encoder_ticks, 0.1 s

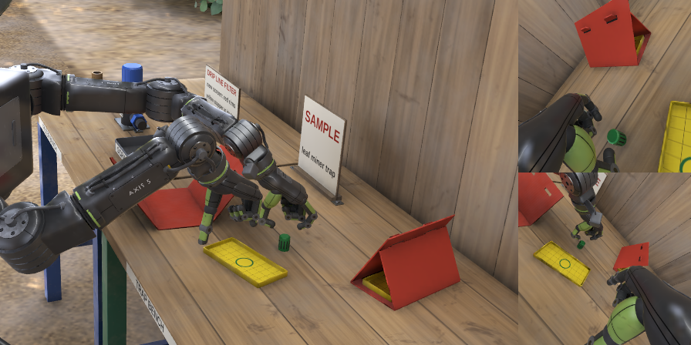R joints 82 28 -51 72 80 -84 -14, 600 -129 169, 0 0 -100, 61 79 0, 70, tips 15 -11 123, 15 104 124, 6 44 74, -10 40 66, -22 39 60. L joints 87 23 -86 68 54 -72 61, 669 139 45, 0 1 -100, -98 -19 0, 29, tips 16 -17 107, 16 -77 107, 6 -43 74, -10 -40 66, -22 -39 60. Torso joints 273. Base. Camera 842 -1347 823, -15 91 -40, 98 19 7
2982,2370,1466,2866,2960,1090,1883,70,15,-11,123,15,104,124,6,44,74,-10,40,66,-22,39,60,3033,2311,1074,2823,2661,1232,2737,29,16,-17,107,16,-77,107,6,-43,74,-10,-40,66,-22,-39,60,273,0,0,2048

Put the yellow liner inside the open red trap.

2982,2370,1466,2866,2960,1090,1883,69,15,-11,124,15,104,124,6,44,74,-10,40,66,-21,39,60,3029,2308,1073,2818,2659,1236,2737,27,16,-18,107,16,-76,107,6,-43,74,-10,-40,66,-21,-39,60,273,0,0,2048
